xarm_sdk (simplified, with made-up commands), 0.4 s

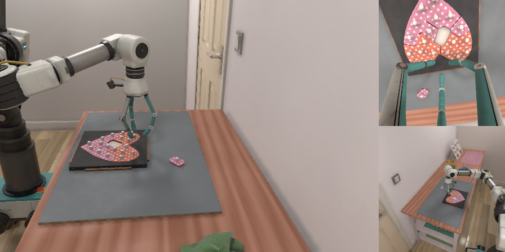R 588 -396 73, -1 2 -100, 65 76 1, 42, tips 0 -27 200, 24 14 199, -23 13 200. Base. Camera 626 -1348 535, 14 90 -42, 99 -14 4
arm.set_servo_cartesian([587.8, -396.1, 72.7, 179.5, -1.5, 139.5])
arm.set_gripper_position(202)
arm.move_thumb(0.0, -27.3, 199.9)
arm.move_index(23.6, 13.7, 199.2)
arm.move_middle(-23.5, 13.4, 199.8)
base.move(0.0, 0.0, 0.0)

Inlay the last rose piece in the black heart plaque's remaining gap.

arm.set_servo_cartesian([679.4, -470.9, 71.7, 179.9, -0.3, 151.8])
arm.set_gripper_position(200)
arm.move_thumb(0.0, -27.2, 199.9)
arm.move_index(23.0, 13.4, 199.1)
arm.move_middle(-23.3, 13.5, 199.8)
base.move(0.1, -0.1, 0.0)
